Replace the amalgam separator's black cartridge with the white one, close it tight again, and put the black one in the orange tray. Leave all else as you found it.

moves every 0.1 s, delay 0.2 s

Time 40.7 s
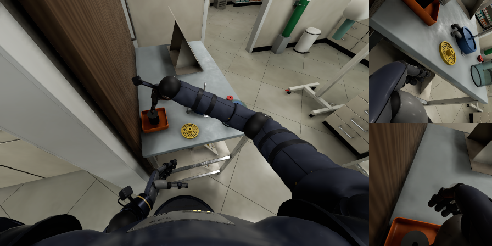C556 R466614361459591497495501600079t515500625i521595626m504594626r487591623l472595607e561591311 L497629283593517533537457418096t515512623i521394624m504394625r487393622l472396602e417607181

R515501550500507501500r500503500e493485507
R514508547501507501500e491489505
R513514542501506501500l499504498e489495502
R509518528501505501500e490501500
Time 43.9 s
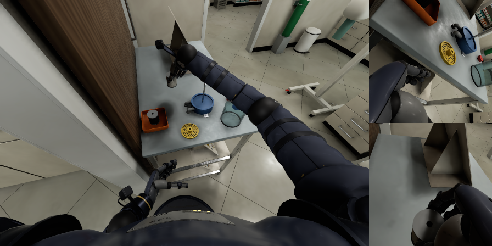C556 R487601392458590510523500597044t515513624i521572625m504573625r487565622l473567609e565580316 L497629283593517533537457418096t515512623i521394624m504394625r487393622l472396602e417607180

R540470485500505499500e532490496
R543474484499504499500e534490494
R544478484499504500500e534493491
R544484485499504500500e535496488
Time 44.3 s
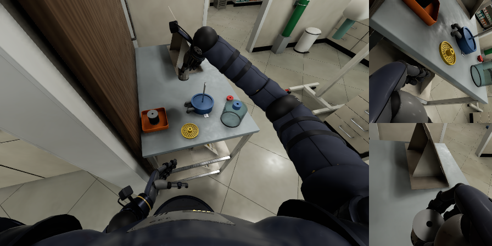C556 R503587386459590513530499596044t516513624i521572625m504573625r487565622l473567609e578577315 L497629283593517533537457418096t515512623i521394624m504394625r487393622l472396602e417607180

R541492485499504499500
R530503489499503499500
R517513493499502500500
R507515498500501500500
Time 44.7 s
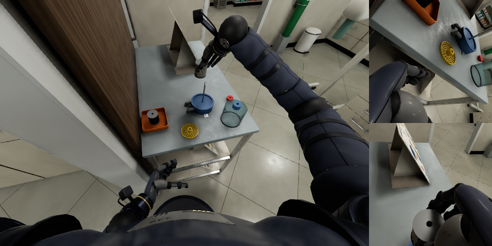C556 R522580380461591515536500593044t516513624i521572625m504573625r487565622l473567609e592575310 L497629283593517533537457418096t515512623i521394624m504394625r487393622l472396602e417607181

R502512500
hold
hold
hold
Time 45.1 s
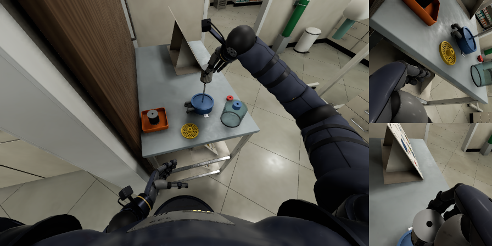C556 R526586378461591516537500593044t516513624i521572625m504573625r487565622l473567609e597578307 L497629283593517533537457418096t515512623i521394624m504394625r487393622l472396602e417607180

R500500500
hold
R500501501
R499503502501500499500
R499504502
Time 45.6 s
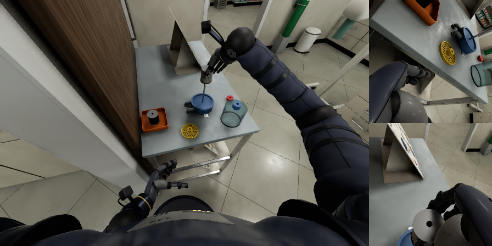C556 R526586378461591516537500593044t516513624i521572625m504573625r487565622l473567609e597578307 L497629283593517533537457418096t515512623i521394624m504394625r487393622l472396602e417607180

R499505501
R500505500
R500505499
R501504499
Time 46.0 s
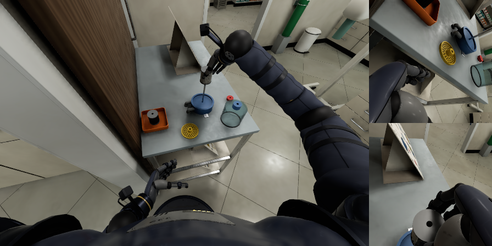C556 R526588379462591517537499593044t516513624i521572625m504573625r487565622l473567609e596579307 L497629283593517533537457418096t515512623i521394624m504394625r487393622l472396602e417607180

R500504500
hold
hold
hold
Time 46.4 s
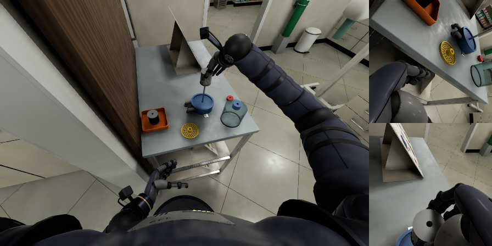C556 R526590379462591517537499593044t516513624i521572625m504573625r487565622l473567609e597580306 L497629283593517533537457418096t515512623i521394624m504394625r487393622l472396602e417607180

R500509500
R500519500
R501527499
R500531500
